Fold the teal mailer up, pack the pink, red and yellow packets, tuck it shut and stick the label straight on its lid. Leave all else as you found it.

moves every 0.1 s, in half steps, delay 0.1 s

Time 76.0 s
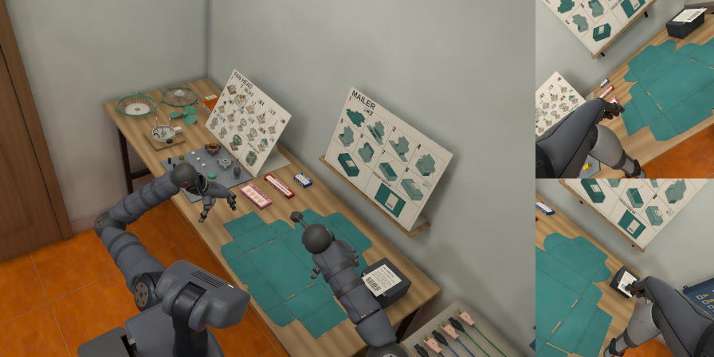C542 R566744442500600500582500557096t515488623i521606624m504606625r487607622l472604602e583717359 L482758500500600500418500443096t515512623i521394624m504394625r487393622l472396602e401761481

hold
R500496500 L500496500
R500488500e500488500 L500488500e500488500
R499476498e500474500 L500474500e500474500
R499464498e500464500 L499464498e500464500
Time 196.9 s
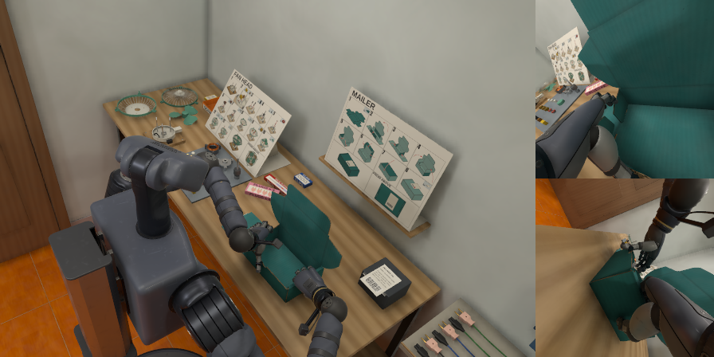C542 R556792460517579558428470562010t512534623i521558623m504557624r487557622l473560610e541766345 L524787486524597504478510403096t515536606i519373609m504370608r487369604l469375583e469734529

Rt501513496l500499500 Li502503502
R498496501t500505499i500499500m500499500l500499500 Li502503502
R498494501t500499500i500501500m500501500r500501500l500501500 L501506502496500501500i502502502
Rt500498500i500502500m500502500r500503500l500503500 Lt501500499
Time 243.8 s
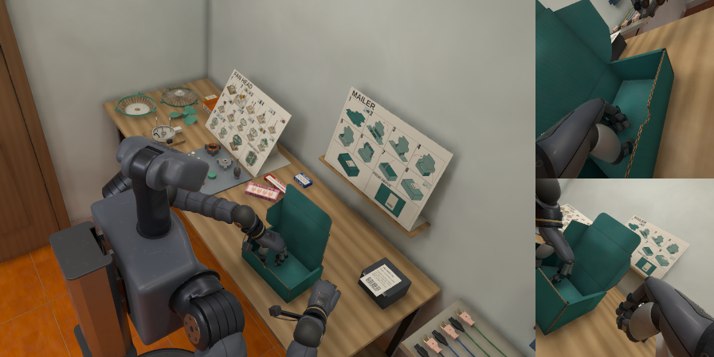C542 R563771438523581554532441575000t514535623i521548625m504549625r487551622l472553610e518765321 L529796483500600500400500503020t516468623i521435625m504432624r487430621l473428609e437764524

Rt504526490i498487494m501493496 Lt500506501i500494501m500495501r500496501l499495501
Rt506535481i498481489m501490494 Lt499516502i500486501m500488501r500490501l499490501
Rt504525487i498485492m500494496 Lt499520502i500483501m500486501r500487500l500491500
Rt503514493i498491495m500497498 Li500485500m500489500l500492499
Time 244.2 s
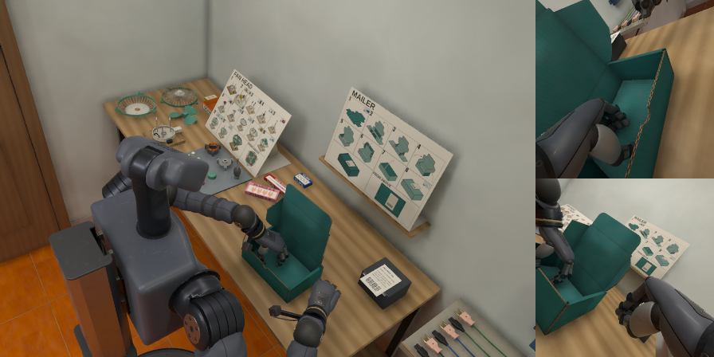C542 R563771438523581554532441575000t514544621i521548625m504547624r487551622l472553610e518765321 L529796483500600500400500503044t515481625i521424626m504422625r487421622l472419610e437764524

Rt502504497i500495497m500499499 Lt500509500i500489500l500495499
Rt501496501i500499500m500501501 Lt500505499
Rt500492502i500501501m500502501 Li499500500m500498500
Ri500501501 Li500503500
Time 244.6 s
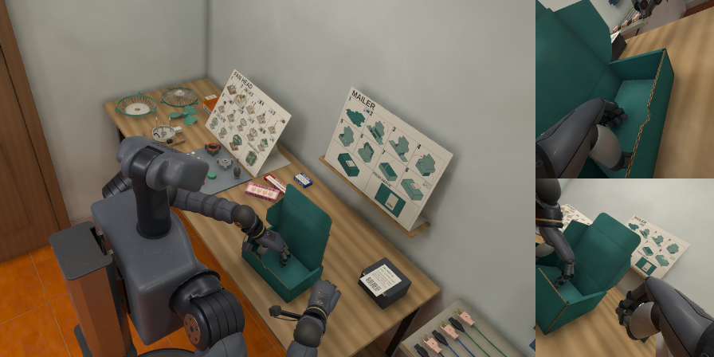C542 R563771438523581554532441574000t514540621i522549625m504549625r487551622l472553610e518765321 L529796483500600500400500503060t515491624i521413626m504417625r487416621l472414609e437764524

Lt500499500
Rt501508498i499495498m500498499 L498492501500500503500
Rt504524489i497486493m501493496 L494468499i500502500
Rt506535481i497480489m501490494 L493444497500496503500
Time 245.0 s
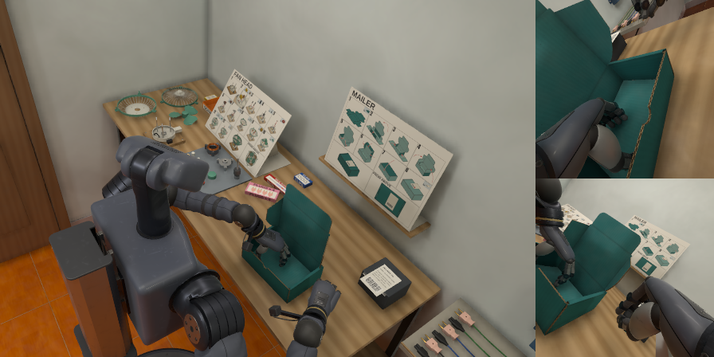C542 R564771438523581554532441575000t514541621i522547624m504548624r487551622l472553610e518765321 L529793483499600500400499503059t515490624i521417626m504416625r487416621l472414609e438763525

Rt505527486i497485492m501492496 L495436496501488502500m500501500
Rt503515492i497491495m500495497 L498444494500480500500
Rt503506497i500495498m500497499 L499462491500470500500
Rt501498500i500499500m500499500 L499478488500464500500i500499500
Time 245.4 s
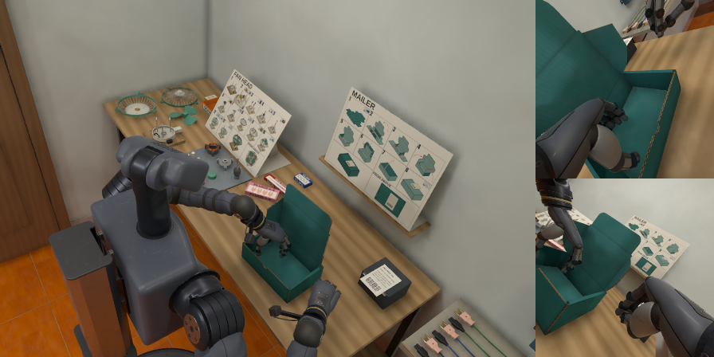C542 R564771438523581554532441575000t514546619i525545623m503548624r487551622l472553610e518765321 L528782482498600499401498488058t515490624i521417626m504416625r487416621l472414609e444762524

Rt500489503i498505502m500502501 L499484488502462499500
Rt500490503i499504502 L499484488502462499500
Rt500492502 L501482487502462499500
Rt501506498i499495498m500498499 L501482487500462500500
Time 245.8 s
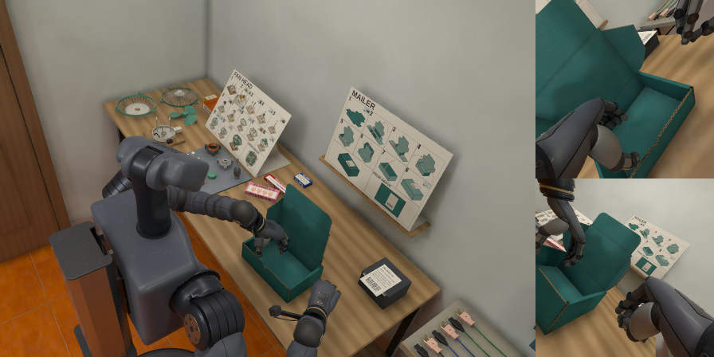C542 R563771438523581554532441575000t514536622i523550626m504550625r487551622l472553610e518765321 L528778480500600500408500460058t515490624i521416626m504416625r487416621l472414609e451765518

Rt503524489i497486493m501493496 L499484488500462500500
Rt506535481i497482489m501490494 L491484491502464499500e537498479
Rt505527486i497488493m501493496 L470480499502472499500e526450538
Rt504515493i498495497m501495498 L448478517500482500500e506402591
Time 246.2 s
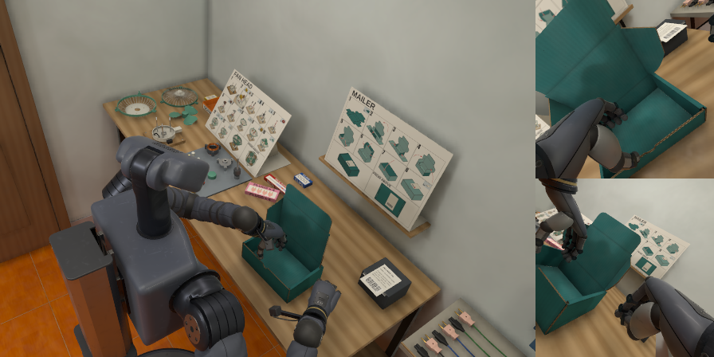C542 R564771438522581554532441574000t512546618i521543623m502549624r487551622l472553610e518765321 L525774477501600500422501438058t515490624i521416626m504416625r487416621l472414609e458762517

Rt503505498i501498499m502497499 L427486546e460398604
Rt502497500i502502501m501498499 L416494564500496503500e419430586
Rt500488503i501506503m501500500 L415498574e387456565
Ri500506503 L424500580e369462550
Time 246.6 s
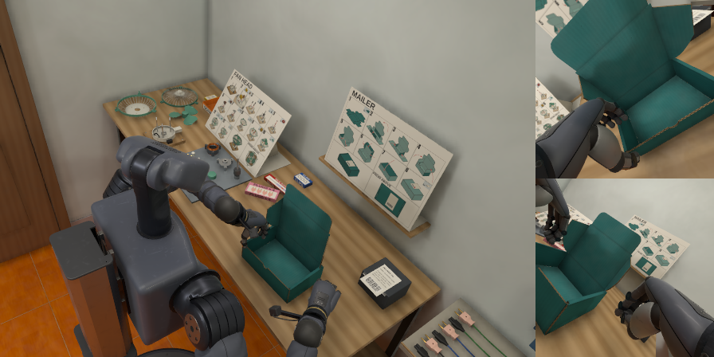C542 R563771438522581554532441574000t513544619i523546624m503549624r487551622l472553610e518765321 L509772490501600500425501434058t515490624i521416626m504416625r487416621l472414609e443746536

L436502589498498501500e364454539
Rt501506498i499495498m500498499 L453502582e381456525
Rt504524490i498487494m501494497 L475500547e434470510
Rt506535482i497482490m501490495
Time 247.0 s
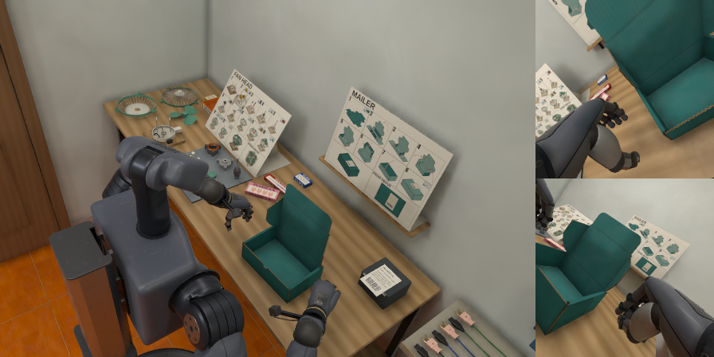C542 R563771438523581554532441575000t513540620i523544624m504548624r487551622l472553610e518765321 L498772506500600499426500433058t515490624i521416626m504416625r487416621l472414609e419738542

Rt505526487i497489494m501492496
Rt503515493i498496498m501494497 L502500499
Rt503509495i502497498m501495497r500501500l500501500 L495500511502494499500t500506500i500494500m500494500r500494500l501497500
Rt502495500i504511503m500506500r499510501l498509501 L482502544500480500500t500510500i500491500m500491500r500491500l501493499
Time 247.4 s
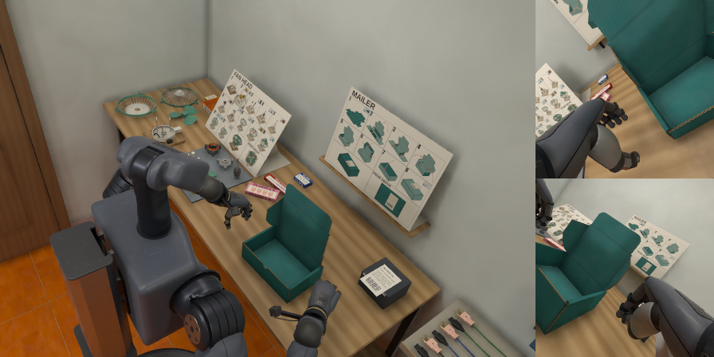C542 R564771438523581554532441575000t513546619i523543623m504550625r487551622l472553610e518765321 L498772506500600500427500432060t515491624i521415626m504415625r487415621l472413609e419738542

Rt500473504i502528506m498527503r500524501l498522501 L473506573500470500500
Rt499465505i501540505m500531502r500528500l499526500 L474506584500468500500l500496499
Rt500468504i500529502m501520500r501519499 L488506587501470502500l499498499
Rt501483501i498517498m501512498r501511499l501513499 L520508588500476500500
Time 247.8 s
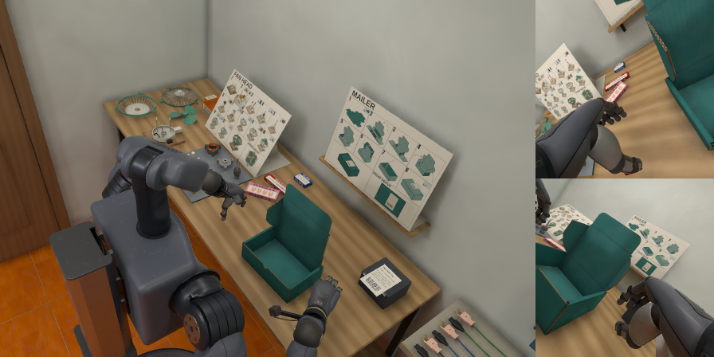C542 R563771438523581554532441574049t512515623i525579628m503578627r487578622l471578610e518765321 L494774524500600500444500417077t515499624i521408626m504408625r487407621l473407608e409733542

Rt501494500i497505498m501505499l502507499 L546510590500482500500
Rt501499500r500503500 L556510590502484499500e535504505
L555510589502486499500e539504504
L555510589502486499500e546508502
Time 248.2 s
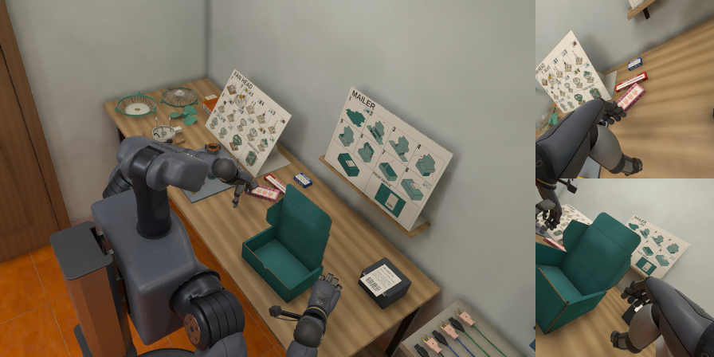C542 R564771438523581554532441575059t514509623i522584626m504583626r488583622l473585609e518765321 L506776546500600499456499410077t515500624i521408626m504408625r487407621l473409609e415734543

Rt501501501 L555510589502486499500e552510500
Ri499499499 L555516586502486499500e553510499
Rt501501501 L554524584502486499500
L552542578503488500500
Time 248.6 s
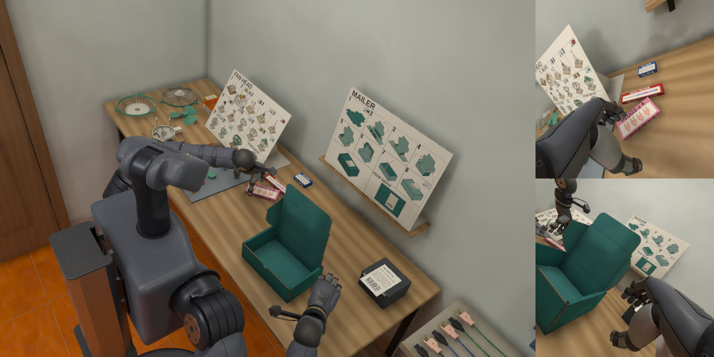C542 R564771438523581554532441575058t514510624i521583626m504583626r488583622l473585609e518765321 L516780562500600499465499406077t515500624i521408626m504408625r487407621l473409609e426736543

L544548562503490500500
L525530532
L509508509
hold
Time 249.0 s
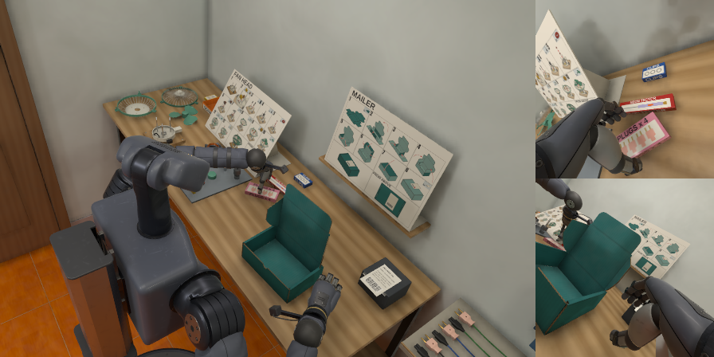C542 R563771438523581554532441575058t515511624i521583625m504583626r488583622l473585609e518765321 L522786571500600500469500405077t515500624i521408626m504408625r487407621l473409609e433739541

L499500498
hold
hold
R499498498 L499498498
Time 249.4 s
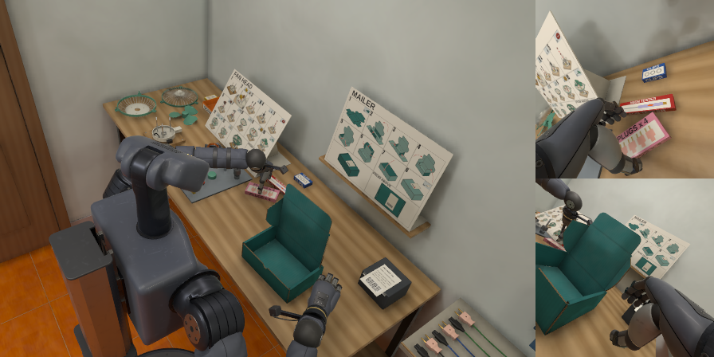C542 R564771438523581554532441575058t515511624i521583625m504583626r488583622l473585609e518765321 L522786571500600500469500405077t515500624i521408626m504408625r487407621l473409609e433739541

R496498498 L496498498
hold
hold
R500500500
hold
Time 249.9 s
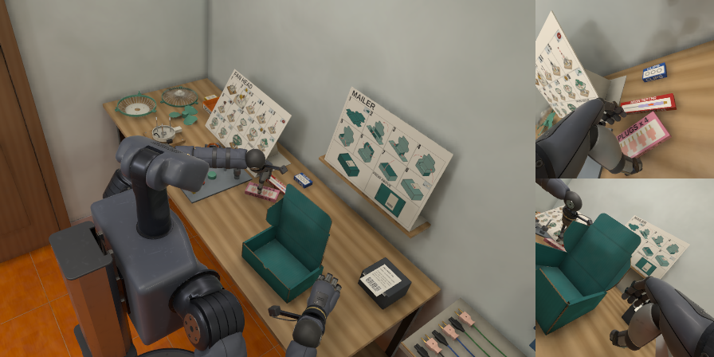C542 R563771438523581554532441575058t515511624i521583625m504583626r488583622l473585609e518765321 L522786571500600500469500405077t515500624i521408626m504408625r487407621l473409609e433739541

L502514499t500491500i500508500m500508500r500509500l500508501
L503540500499500498500t500487500i500511500m500512500r500512500l500511501
L504552502t500488500i500511500m500512500r500512500
R500500500 L503542500t500497500i500501500m500501500r500505500l499500498
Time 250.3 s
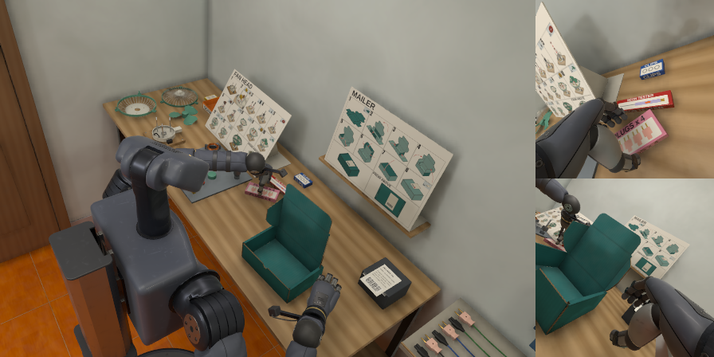C542 R563771438523581554532441574058t515511624i521583625m504583626r488583622l473585609e518765321 L522793571500600500469500405056t515489624i521418626m504418625r487418621l473421610e433741540

L500526500t501483498i500508499m500504499r500504500l499500499
L499512498t501492500i500505500m500503500r500502500l499502500
Lt501492500r500501500
L500504500t501492500i500505500m500504500r500502500l500502500
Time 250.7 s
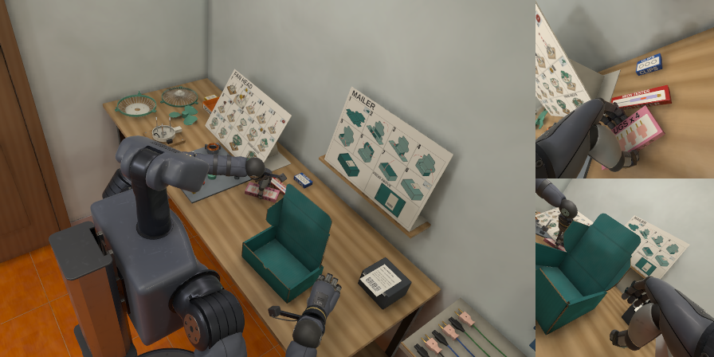C542 R563771438523581554532441574058t515511624i521583625m504583626r488583622l473585609e518764321 L522796571501600500469500405053t515487624i521419625m504419625r487419622l472423610e433743539

Lt501489499i500507499m500505499l500502500
Lt501487499i500507499
Lt501486498i500508499m500505499
Lt501485498r500503500
Lt501484498i499509499m500505499
Lt501483498m500506499
Lt501481497i499510499
Lt501480497
Lt501479497i500511499m500507499r501503500
L497480495t501478497i500512499
L492440489t501477496r501504499e489474512
L482414474500504500500t501476496i500513499m500508499e475464517
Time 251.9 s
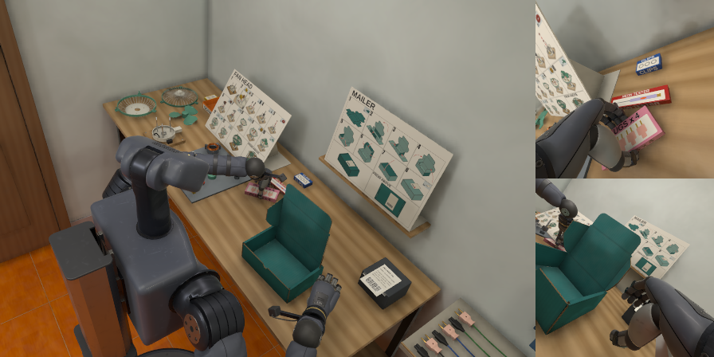C542 R563771438522581554532441575058t515511624i521583625m504583626r488583622l473585609e518764321 L522793570500600500469500405052t515487624i521420625m504419625r488419622l472423610e432740541

L464416449500508500500t501475495i500514498e460466516
L452438428500512500500t501474495r500504500
L446464416498514501500t501475495
L443484408498514501500t501476496i499513498r500503500
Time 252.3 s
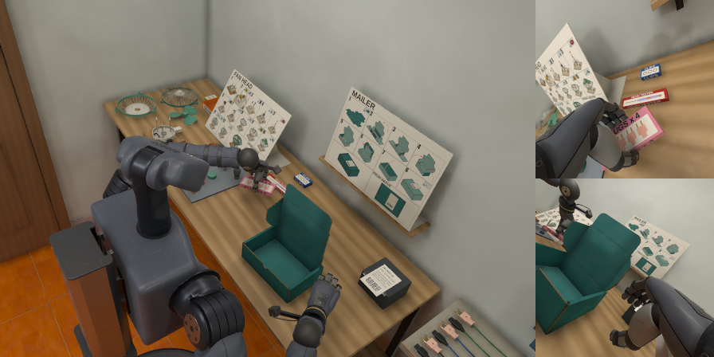C542 R563771438522581554532441574058t515511624i521583625m504583626r488583622l473585609e518764321 L514777558501600500463501407052t515487624i521420625m504420625r488420621l472423610e422735543

L442490407498514501500t501478496i499512498
L442490404498516501500i500511499m500507499
L442488404498516501500t500480497
L446488406498516501500m501506499e468486500
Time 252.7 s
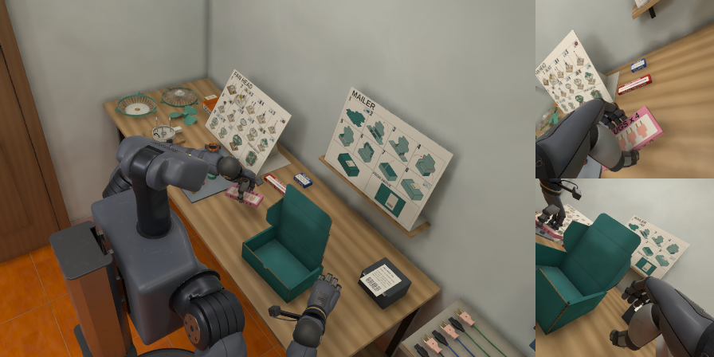C542 R563771438522581554532441575058t515511624i521583625m504583626r488583622l473585609e518764321 L500775535501600500451500413052t515487624i521420625m504420626r487420622l472423610e412734542

L452490407498518501500
L474492408498524501500i500511499
L507494409498532501500t500481497
L534494410498534501500
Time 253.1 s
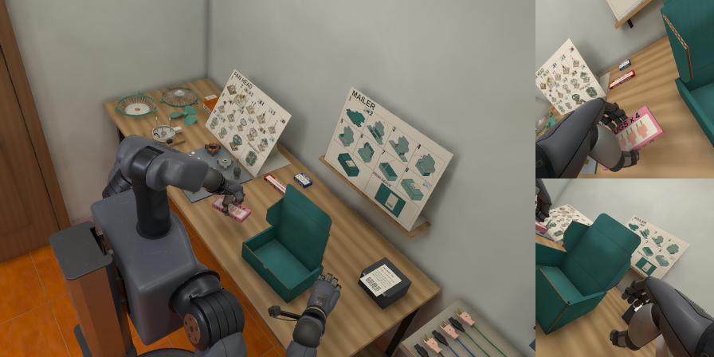C542 R563771438523581554532441575058t515511624i521583625m504583626r488583622l473585609e518765321 L494773515501600500436500423052t515487624i521420626m504420626r488420622l472423610e412735542

L547494411500528500500
L552496410500518500500e612542485
L553496409498510501500e624540474
L558496413e627538462
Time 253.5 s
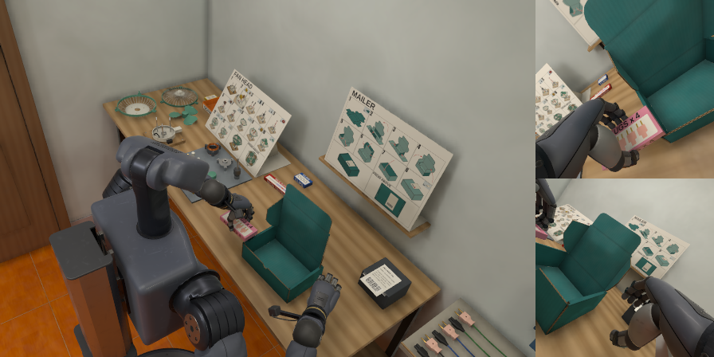C542 R563771438523581554532441575058t515511624i521583625m504583626r488583622l473585609e518765321 L504772498500600500426500433052t515487624i521420626m504420626r488420622l472423610e435744539

L568498416500502500500e628516459
L579502428500502500500e621482467
L587510444e605470468
L591526466e573486468
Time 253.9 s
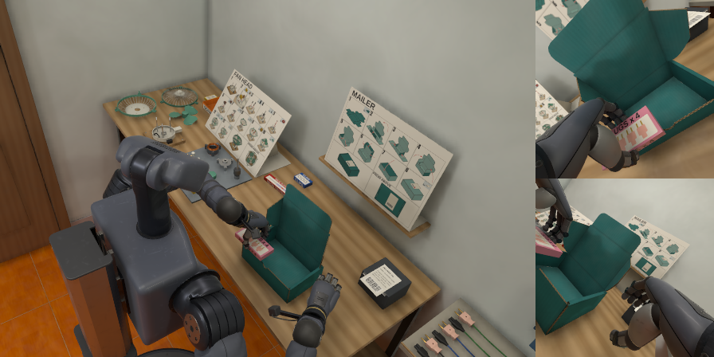C542 R563771438523581554532441575058t515511624i521583625m504583626r488583622l473585609e518765321 L522773480500600500425499434052t515487624i521420626m504420626r488420622l472423610e461743530

L588544490e542504473
L571566507e515518480
L544588511e494532485
L521586509e486532490
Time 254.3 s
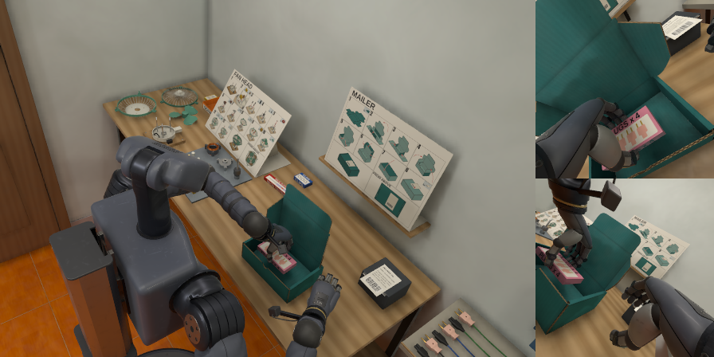C542 R563771438523581554532441575058t515511624i521583625m504583626r488583622l473585609e518764321 L536784479499600499425499434052t515487624i522420626m504420626r488420622l472423610e467746525

L508560504
L501532502
hold
hold
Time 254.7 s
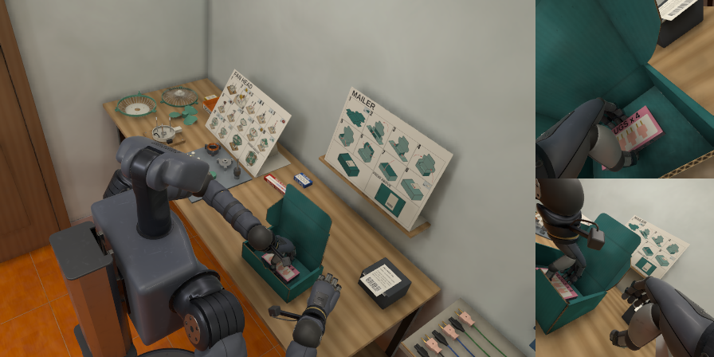C542 R563771438523581554532441574058t515511624i521583625m504583626r488583622l473585609e518765321 L538795479500600499425499434052t515487624i522420626m504420626r488420622l472423610e465749524

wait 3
L498500501
hold
L498500501
hold
hold
Lt500485498i499508499m500505499r500502500
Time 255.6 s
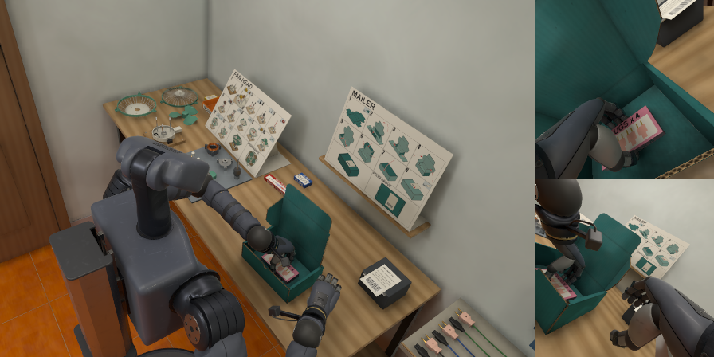C542 R563771438523581554532441575058t515511624i521583625m504583626r488583622l473585609e518765321 L538795480500600499425500434055t515489625i521419626m504419626r488419622l472423610e465749524

Lt500495500i500503500m500502500r500501500
Lt500501500i500499500m500499500r500499500l500499500
Lt500502500i500498500m500498500r500498500l500497500
Lt500503500i500496500m500496500r500496500l500496500
Lt500503500i500496500m500496500r500495500l500495500
Lt500505500i500495500m500496500r500495500l500493500
Lt500503500i500497500
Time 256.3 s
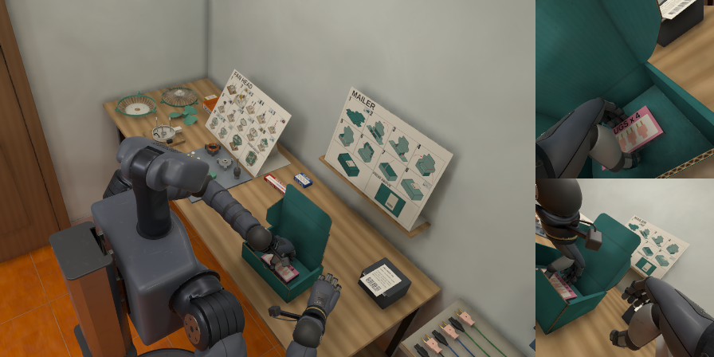C542 R563771438523581554532441575058t515511624i521583625m504583626r488583622l473585609e518765321 L538795480500600499425499434063t515492624i521414626m504415626r487414622l472417610e465749524

Lt500501500l501496500
Ll500498500
L500492500l500498499
L497454500
L492416499
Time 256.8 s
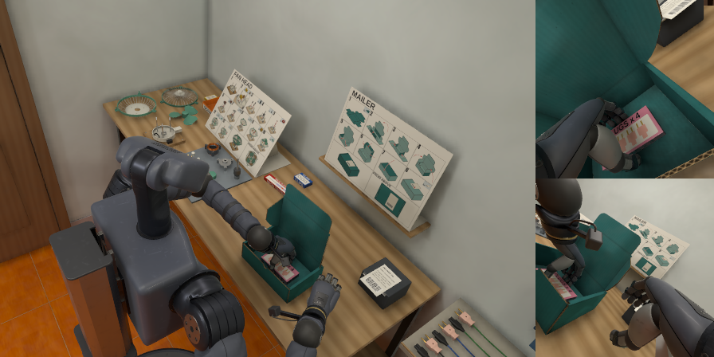C542 R563771438523581554532441575058t515511624i521583625m504583626r488583622l473585609e518765321 L538793480500600499425499434065t515493624i521413626m504414626r487413622l473412609e465748525

L466408490l500499500e509464516
L438422485
L416442498
L406462519500502500500e452466546
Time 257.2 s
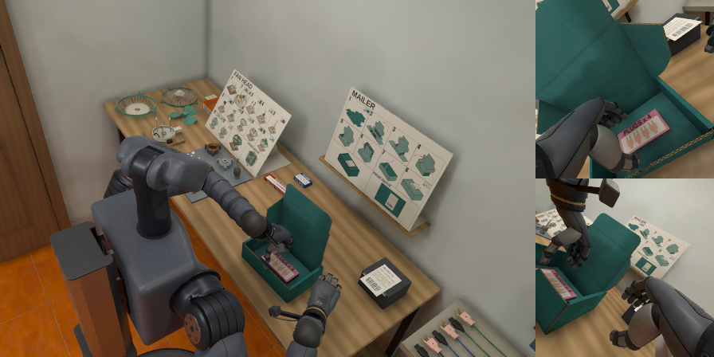C542 R563771438523581554532441574058t515511624i521583625m504583626r488583622l473585609e518764321 L529775478501600499425500434065t515493624i521413626m504413626r488413622l472411609e464743529

L410482546500506500500e420456561
L418496567501510502500e387462562
L429502579500512503500e364466554
L437502584498512501500e352464540
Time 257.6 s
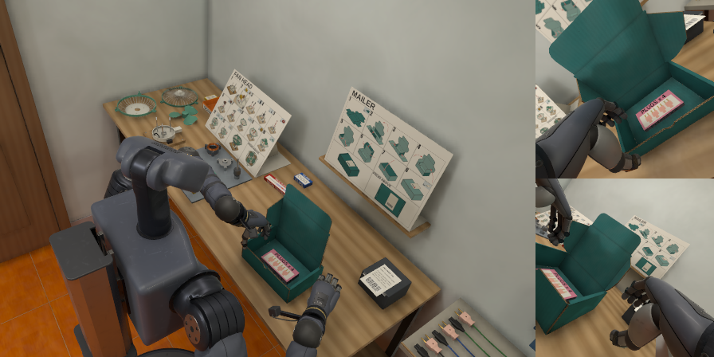C542 R563771438522581554532441574058t515511624i521583625m504583626r488583622l473585609e518765321 L510772489501600500421501438065t515493624i521413626m504413626r488413622l473411609e441734542

L443502589500510500500e346464525
L446502594
L448504593500492500500
L454506591500482500500
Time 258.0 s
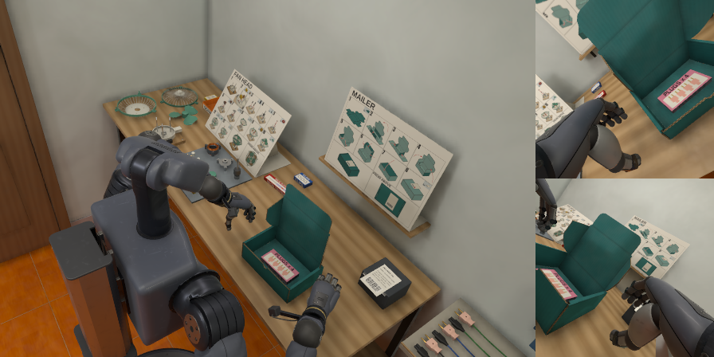C542 R563771438522581554532441574058t515511624i521583625m504583626r488583622l473585609e518765321 L498772509501600500418500442065t515493624i521413626m504413626r488413622l473411609e410725545

L484508589500482500500
L520508591500488500500
L548508589501494502500
L564508587
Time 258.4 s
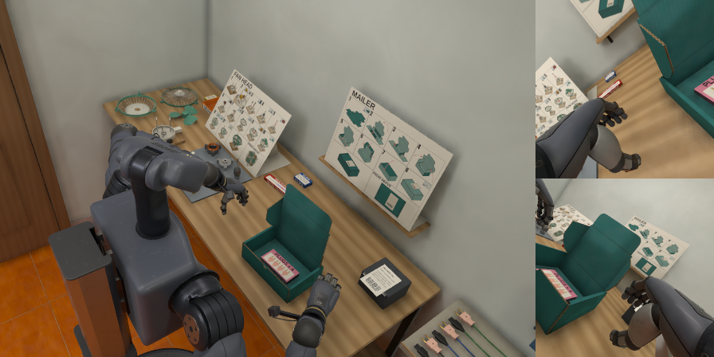C542 R563771438523581554532441574058t515511624i521583625m504583626r488583622l473585609e518765321 L497774528500600499425500434065t515493624i521413626m504413626r488413622l473411609e404722544

L569508584500498500500e546506509
L569506584
L569506584
L570508583
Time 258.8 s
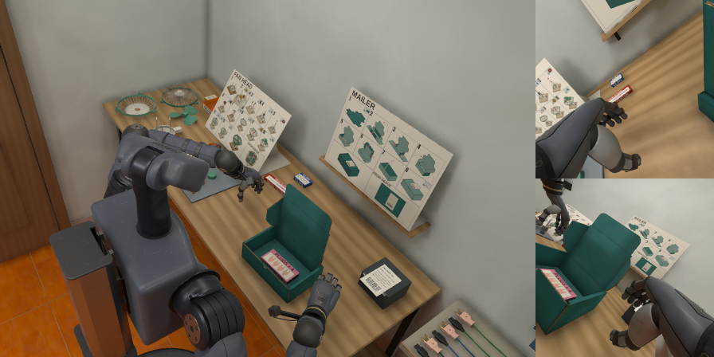C542 R563771438523581554532441574058t515511624i521583625m504583626r488583622l473585609e518765321 L512775547500600499426499433065t515493624i521413626m504413626r488413622l473411609e415724545

L570506583
L570508583
L567512582502498499500e574508497
L566520581e574502494
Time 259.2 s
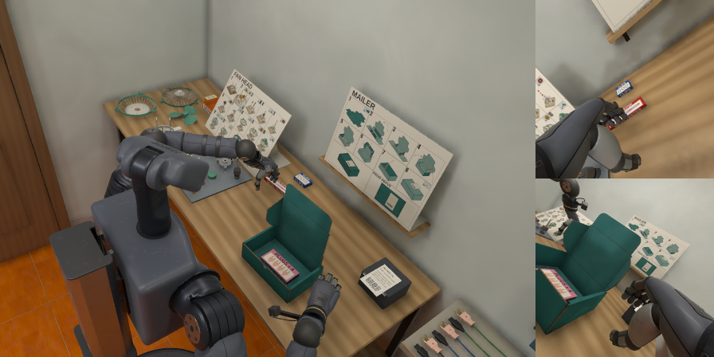C542 R563771438523581554532441575058t515511624i521583625m504583626r488583622l473585609e518765321 L529778568500600499426499433065t515493624i521413626m504413626r488413622l473411609e430727545

L558538576e575512489
L550550568
L530536540
L511514512
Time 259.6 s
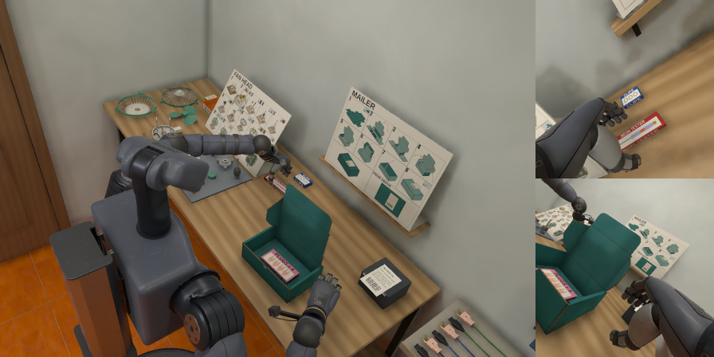C542 R563771438523581554532441575058t515511624i521583625m504583626r488583622l473585609e518765321 L538786581500600499426499433065t515493624i521413626m504413626r488413622l473411609e444730542

hold
hold
L500500500
hold
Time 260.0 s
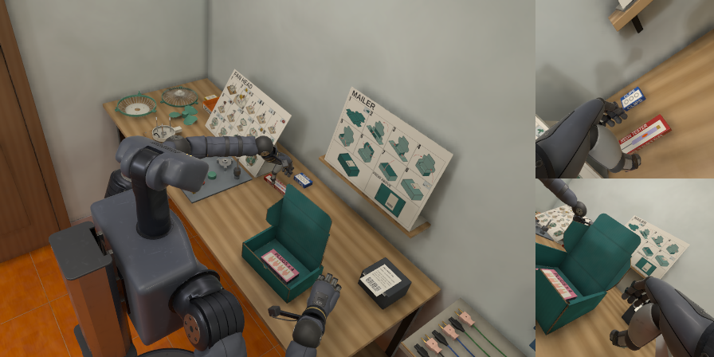C542 R563771438523581554532441574058t515511624i521583625m504583626r488583622l473585609e518765321 L539786581500600500426500433065t515493624i521413626m504413626r488413622l473411609e444730542

L500514500t500492500i500507500m500508500r500508500l500509500
L502538499t500488500i500511500m500512500r500512500l500512500
L502550499t500489500i500511500m500512500r500512500l500511500
L502542499t500490500i500512500m500513500r500512500l500511500
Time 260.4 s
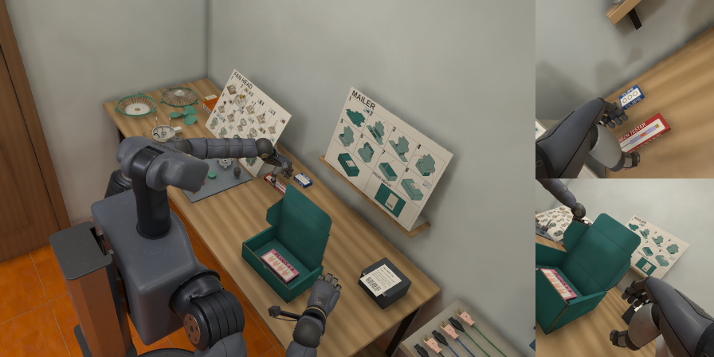C542 R563771438523581554532441574058t515511624i521583625m504583626r488583622l473585609e518765321 L539791581500600499426500433048t515485625i521421626m504422626r488422622l473421609e445733541

L498526501t500490500i500506500m500506500r500505500l500505500
Lt500496500i500506500m500505500r500505500l500504500
L499502498t500501499i500502499r500505500l500504500
Lt501487497i499509498m500506498r500507500l500506500
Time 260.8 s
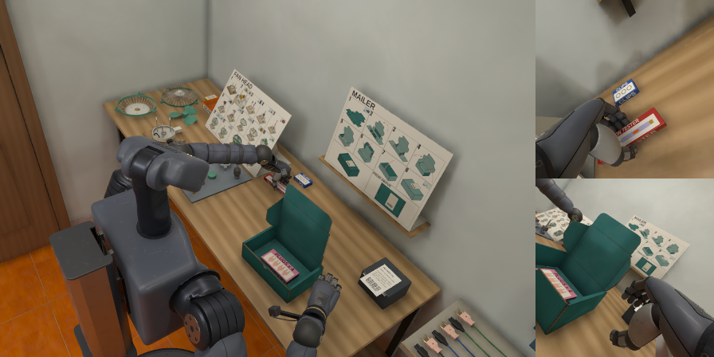C542 R563771438523581554532441574058t515511624i521583625m504583626r488583622l473585609e518765321 L539796581500600500426500433033t515479625i521430626m504431626r487431622l473429609e445734541

Lt502472491i499515495m500509496
Lt503466488i499517495m500509496r500505498
Lt502469489i500516495m500508497r501506498
Lt501471490m500509497l500502500
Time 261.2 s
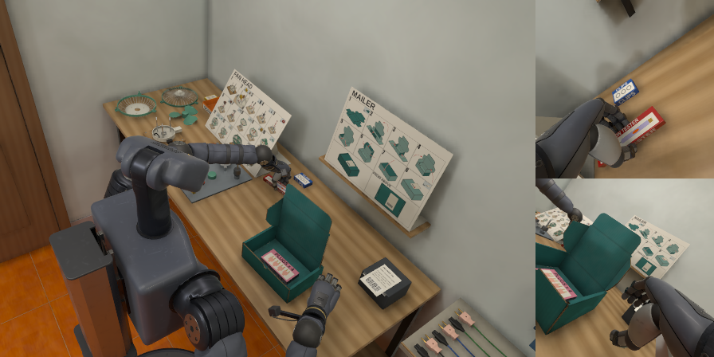C542 R563771438523581554532441575058t515511624i521583625m504583626r488583622l473585609e518765321 L539796581500600500426500433028t517476624i521432625m504433625r487434622l473434609e445734541

Lt500474492i500515496r501504499
Lt500477493i499513497m500507498r500503499
Lt499481495i499511498m500506499
Lt498484496i500509498m500505499r500502499
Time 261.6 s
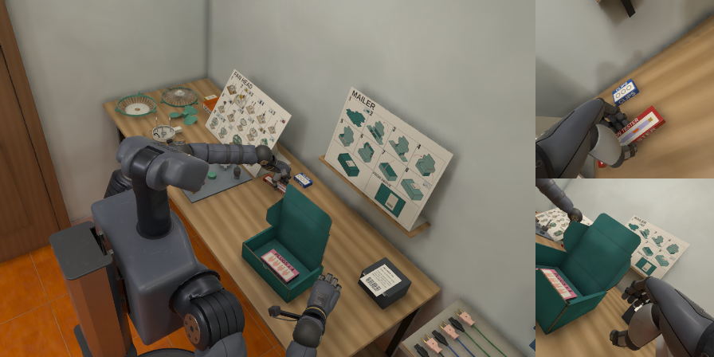C542 R563771438523581554532441575058t515511624i521583625m504583626r488583622l473585609e518765321 L539796581500600499426500432029t516476624i521432625m504432625r487433622l473436609e445734541

Lt498487497i500508498
L498478497t498491498i500506499m501503499r500502500
L493438490t498492498i500505499r500501500
L480412472e461462520
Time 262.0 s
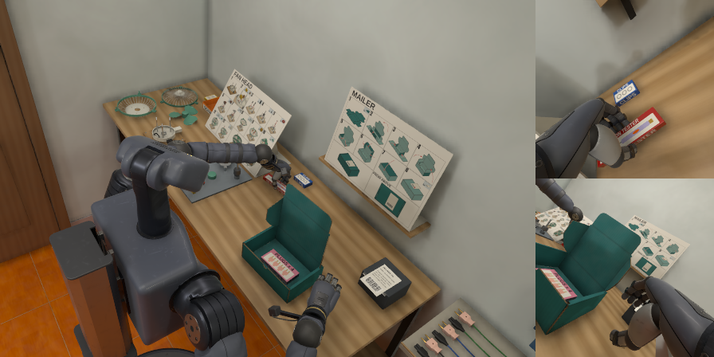C542 R563771438522581554532441575058t515511624i521583625m504583626r488583622l473585609e518765321 L539790580500600500426500432031t515478624i521432625m504432626r487433622l473436609e443732542

L463416448t499489498r500502499e442462521
L448442429t500486497i500507498m500504498
L438470422t500484497
L431490416
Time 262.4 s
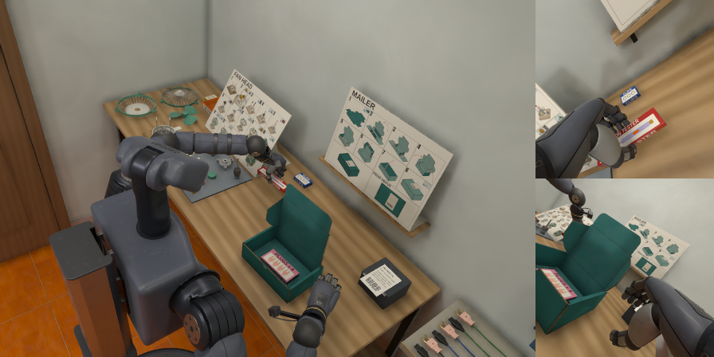C542 R563771438522581554532441574058t515511624i521583625m504583626r488583622l473585609e518764321 L528777567501600500426501432030t515478624i521433625m504432625r487433622l473436609e429727545

L430494415t500483496i500508498m500505499
L429494413498502501500t500483496
L429494413e442484497
L430494415t500484496i499508498e446480496
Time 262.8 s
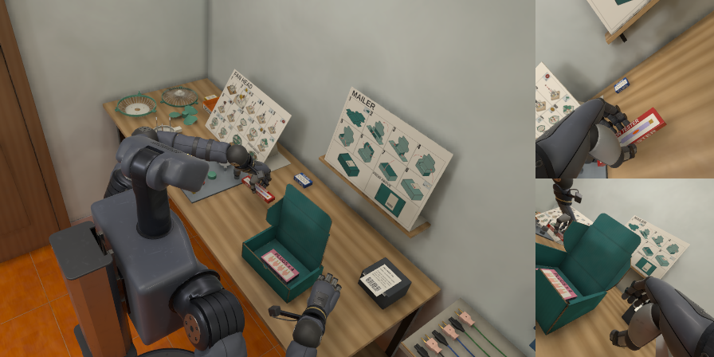C542 R563771438522581554532441575058t515511624i521583625m504583626r488583622l473585609e518764321 L513775548501600500426501433030t515477624i522432625m504432626r487433622l473436609e414724545

L430494415
L430494415t500486497
L429494413
L444494410498504501500i500507498
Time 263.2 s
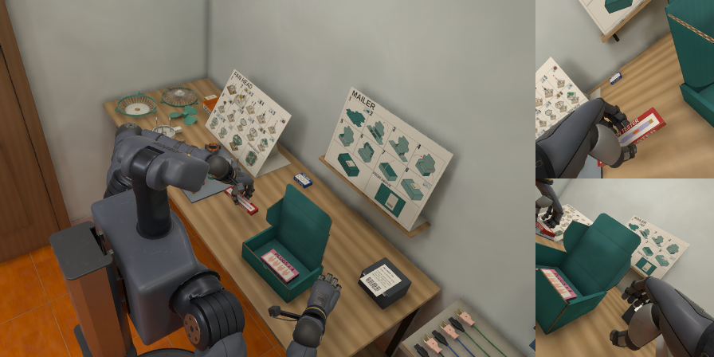C542 R563771438522581554532441575058t515511624i521583625m504583626r488583622l473585609e518765321 L498774530501600500426501433030t515477624i521432625m504432626r487433622l473436609e403722544

L471494406498512501500t500487497m500504498
L502494406498518501500
L536496409500520503500
L553496409500512503500t500484496i500508498m500505499e619542509
